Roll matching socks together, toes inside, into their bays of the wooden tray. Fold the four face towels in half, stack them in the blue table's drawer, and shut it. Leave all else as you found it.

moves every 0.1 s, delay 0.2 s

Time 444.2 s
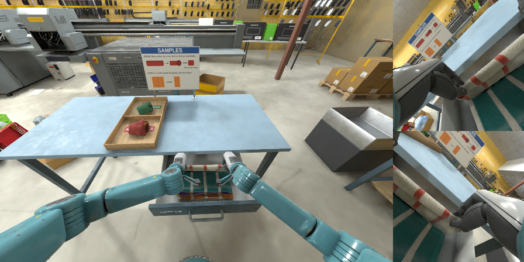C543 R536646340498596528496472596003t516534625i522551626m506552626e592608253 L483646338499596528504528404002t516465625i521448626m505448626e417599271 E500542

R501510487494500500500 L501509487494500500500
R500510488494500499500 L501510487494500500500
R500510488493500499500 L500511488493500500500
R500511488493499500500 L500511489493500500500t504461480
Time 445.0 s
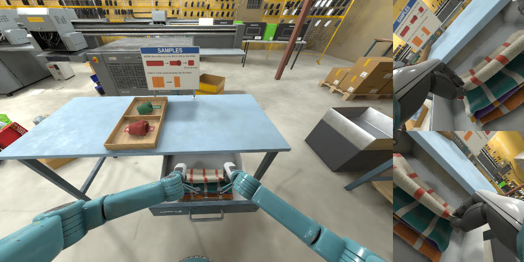C543 R536655329499599510496490599003t516533625i522551626m506551626e592609250 L483655327500600510504510401001t516465625i521449626m505449626e417602268 E500542

R501506497497500500500 L500505496497500500500
hold
L500501499
hold
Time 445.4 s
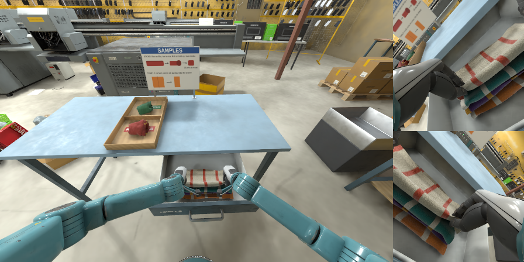C543 R537658327499600506496494600003t516533625i522551626m506551625e593608250 L483657324500600505504505400001t516465625i521449626m505449626e417602268 E500542

R500500500
hold
hold
R500502499499500500500 L500502500499500500500
R500503498498500500500 L500504499498500500500
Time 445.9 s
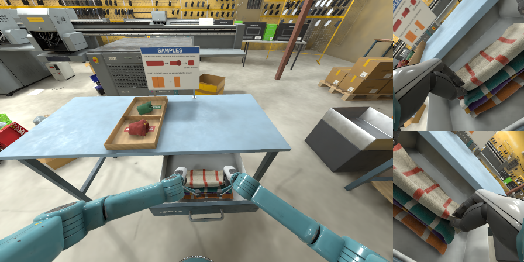C543 R537658327499600506496494600003t516533625i522551626m506551625e593608250 L483657324500600505504505400001t516465625i521449626m505449626e417602268 E500542

R500504497497500499500 L500505498497500500500
R500504498497500499500 L500505498497500500500
R500504498497500500500 L499504499498500500500
L499503499
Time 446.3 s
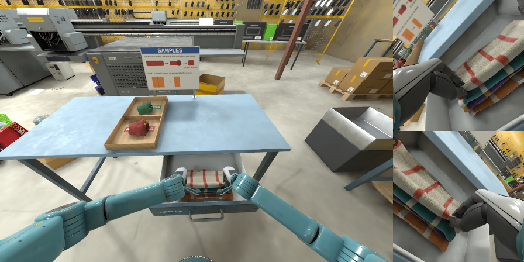C543 R537659326500600503496497600003t516533625i522551626m506551625e593608251 L483659324500600502504502400001t516466625i521449626m505449626e417602268 E500542

L500501500499500500500
R500501500 L500500500
hold
hold
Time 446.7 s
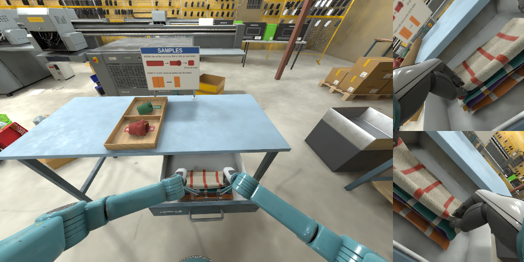C543 R537660325500600501496499600003t516533625i522550626m506551625e592608251 L483660323500600500504500400001t516466625i521449626m505449626e418602268 E500542

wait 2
R500498499 L500499499
R500497499t503532486i497480490m499493495 L500498499t503468486i498520491m500507495
R501497499t500510496i499501498m498508499 L500497499t501491496i500499499m499492499
R501497499t499488500i500520501m498520501 L500497499t499513499i500481500m499481500
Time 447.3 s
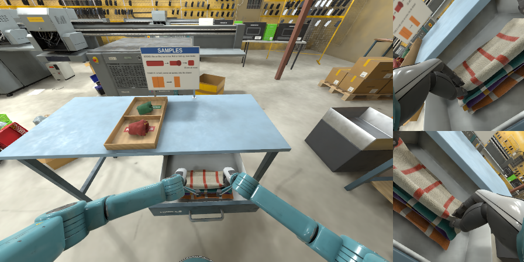C543 R537660325500600501496499600003t516533625i522550626m506551625e592608251 L483660323500600500504500400001t516466625i521449626m505449625e417602268 E500542

R500497498t499482500i499523500m499523500 L500497499t499519499i500476500m500477500
R500497498t499479500i499522499m500521500 L500497498t499521500i499477499m500480500
R500497499t500489500i500513499m500510500 L500497498t500512500i500486499m500489500
R500497499t500497499i500505499m500503500 L500497499t500503500i500495499m500496500
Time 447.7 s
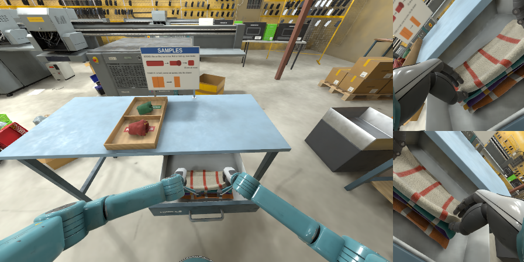C543 R537658324500600501496499600039t515519625i521572626m504574625e593608251 L483658323500600500504500400038t515481624i521427626m504427625e417602268 E500542

R500497499t500501500 L500497499i501500500
R500497499 L500497498i500501500m500501500
R500497499 L500497498
R500497498 L500497499
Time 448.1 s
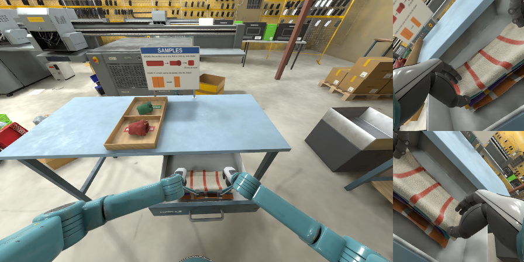C543 R537657324500600501496499600046t515516624i521577625m504577625e593608251 L483657322500600500504500400046t515484624i521423625m504423625e417602268 E500542

R500498498 L501497499
R500498499 L501497498
R500497499 L500497498
R500497499 L499498499
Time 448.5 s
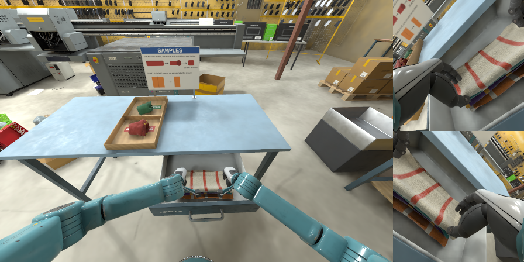C543 R537656323500600501496499600045t515517625i521577625m504577625e594608250 L483656321500600500504500400045t515484624i521423625m504423625e416602268 E500542

R500498499
hold
hold
R500490501500501500500t500503500i500498501m500497500 L500492500
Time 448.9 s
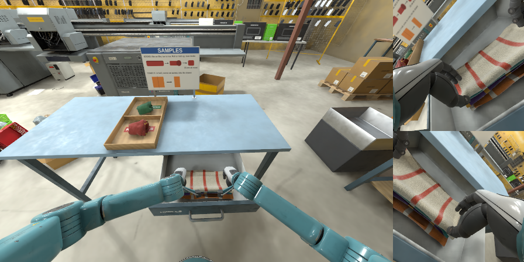C543 R537655323500600501496499600045t515517625i521577625m504577625e594608250 L483655321500600500504500400045t515484624i521423625m504423625e416602268 E500542

R500480501501501500500t500504500m500499500 L500483501
R500470500504501500500t501515497i500491499m500495499 L498472503e495490509
R499466499506501500500t500501500i500498500m500499500 L495465504500501501500e493487512
R496467497508501500500t501510498i500492498m500495499 L492461506e491486512
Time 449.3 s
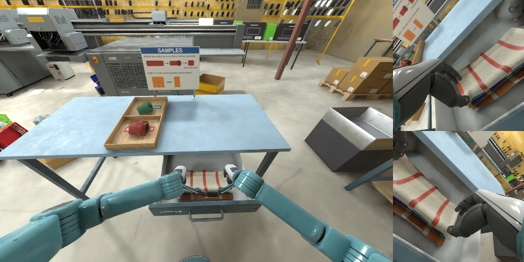C543 R537649323500600502497498600041t515519625i521575626m504576625e594607251 L483650321500600500504500400045t515484624i521423625m504423625e416601268 E500542

R493471494510500499500t500494501i500502500m500500501 L489461507e490485510
R489476490512500499500i500502500 L486461509e488484509
R487480487513500500500 L483463510e487484508
R485485486513500501500 L482467510500500500500e486485507
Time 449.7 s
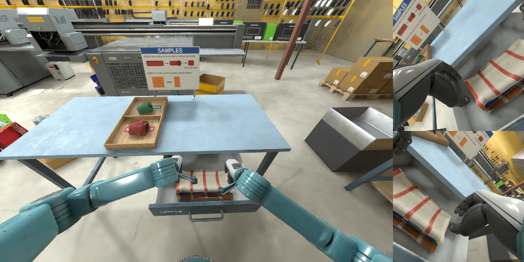C543 R535636322500599515498485599031t516525624i521570625m504573625e595607250 L479634324500600500503500400045t515484624i521423625m504423625e412595273 E500542

R485490487512500500500 L483471509e487485505
R489494489509501500500 L487479507e490489504
R493497493506500500500 L491487505
R496500497503500500500 L496494503
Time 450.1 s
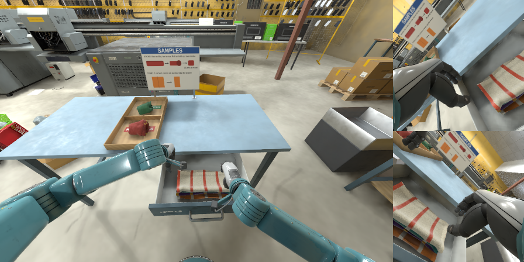C543 R528629316500594534498466594038t515520624i521573625m504573626e593610244 L471619328500600500503500400045t515484624i521423625m504423625e405587277 E500542

L499498501
hold
hold
B496500500
B484500500
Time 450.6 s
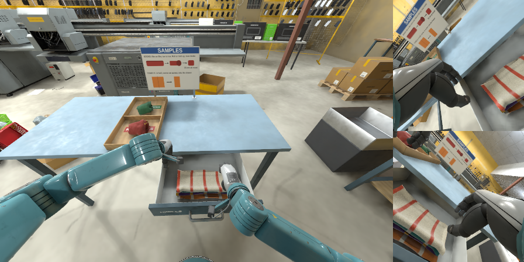C543 R527629316500593537499463593038t515520624i521573625m504573626e592611243 L470617329500600500503500400045t515484624i521423625m504423625e405586277 E500542

B468500500
B459500499
R500498497 B459500499
B470500500
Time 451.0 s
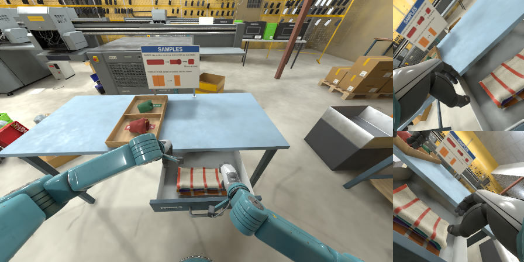C543 R527629315500593537498463593038t515520624i521573625m504573626e592611240 L470618329500600500503500400045t515484624i521423625m504423625e405586274 E500542

B486500500
hold
hold
hold
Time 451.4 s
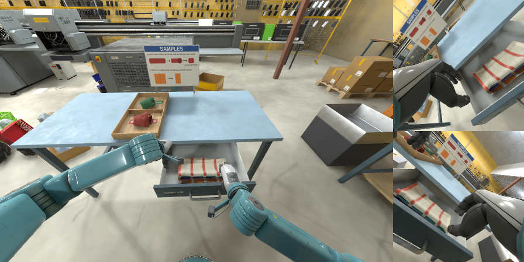C543 R527629316500593537498463593038t515520624i521573625m504573626e592611244 L470617329500600501503501400045t515484624i521423625m504423625e405586278 E500542

hold
hold
hold
R498503497503500500500
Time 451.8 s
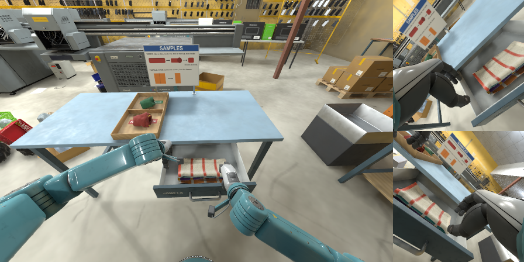C543 R527629316500593537498463593038t515520624i521573625m504573626e592611243 L470617329500600500503500400045t515484624i521423625m504423625e405586277 E500542

R496507492507500500500
R493513488511500500500
R490517486513500500500
R489520485514500501500
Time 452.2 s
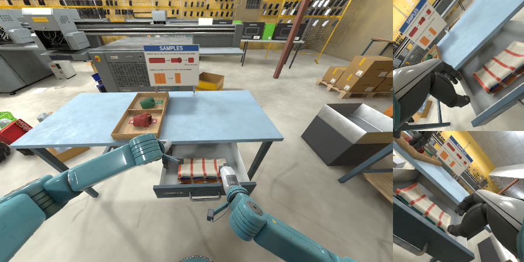C543 R527630314500591541499459591038t515520624i521573625m504573626e592611240 L470617329500600500503500400045t515484624i521423625m504423625e405586277 E500542

R488521485514499501500
R487524485514499500500
R487527486515500500500e488505489
R486529486514500500500e485506494
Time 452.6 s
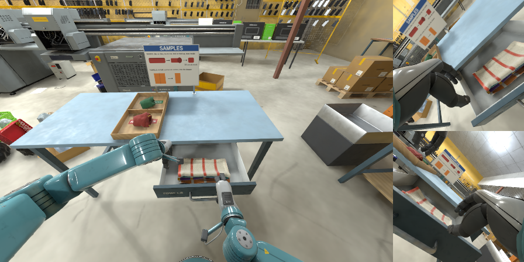C543 R521639308499579561498439579038t515520624i521573625m504573626e589614229 L470617329500600500503500400045t515484624i521423625m504423625e405586277 E500542

R486529487513499500500
R487529489512499501500
R488527491510499501500
R491521494507500500500
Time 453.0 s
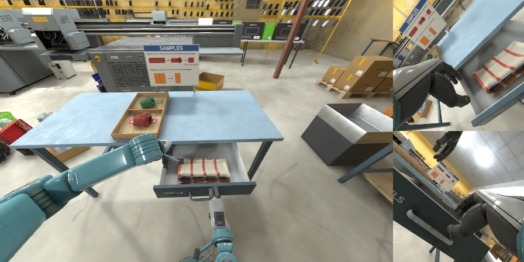C543 R515651302498565576498424565038t515520624i521573625m504573626e582617227 L470617329500600500503500400045t515484624i521423625m504423625e405586277 E500542

R495514497504500500500
R498507498502500500500
hold
hold
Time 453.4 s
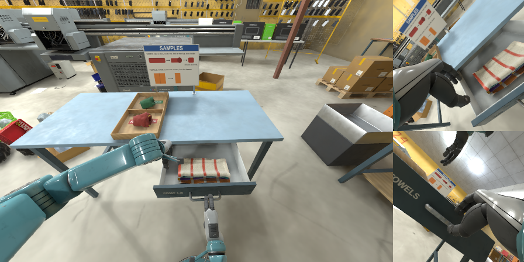C543 R512659300497557582498418557038t515520624i521573625m504573626e576618227 L470617329500600500503500400045t515484624i521423625m504423625e405586277 E500542

hold
R500502503
R499505506
R499507509
